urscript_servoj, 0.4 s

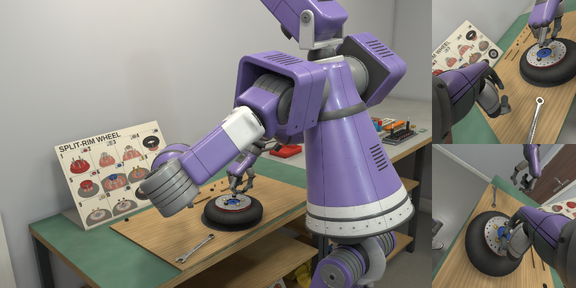R joints 49 41 -64 113 61 -57 -19, 342 -24 88, 0 0 -100, 20 98 0, 2, tips 18 34 106, 19 58 108, 6 45 64, -10 42 57. L joints 25 66 -40 129 39 -52 27, 357 196 122, 0 0 -100, -86 51 0, 9, tips 17 -30 106, 18 -64 108, 6 -43 74, -10 -40 66. Torso joints 516. Base. Camera -591 967 709, 69 -65 -31, -70 -71 -5
servoj([0.8503, 0.7077, -1.1250, 1.9758, 1.0579, -0.9920, -0.3402]) # right
rq_move(249) # right
set_thumb([0.018, 0.034, 0.106]) # right
set_index([0.019, 0.058, 0.108]) # right
set_middle([0.006, 0.045, 0.064]) # right
set_ring([-0.010, 0.042, 0.057]) # right
servoj([0.4300, 1.1495, -0.6910, 2.2529, 0.6845, -0.9060, 0.4679]) # left
rq_move(232) # left
set_thumb([0.017, -0.030, 0.106]) # left
set_index([0.018, -0.064, 0.108]) # left
set_middle([0.006, -0.043, 0.074]) # left
set_ring([-0.010, -0.040, 0.066]) # left
set_torso([0.516])
set_base([0.000, 0.000, 0.0000])

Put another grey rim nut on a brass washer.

servoj([0.8369, 0.6968, -1.1372, 1.9538, 1.0508, -0.9773, -0.3640]) # right
rq_move(254) # right
set_thumb([0.018, 0.037, 0.104]) # right
set_index([0.019, 0.053, 0.106]) # right
set_ring([-0.010, 0.041, 0.058]) # right
rq_move(231) # left
set_middle([0.006, -0.044, 0.074]) # left
set_base([0.000, 0.000, -0.0001])
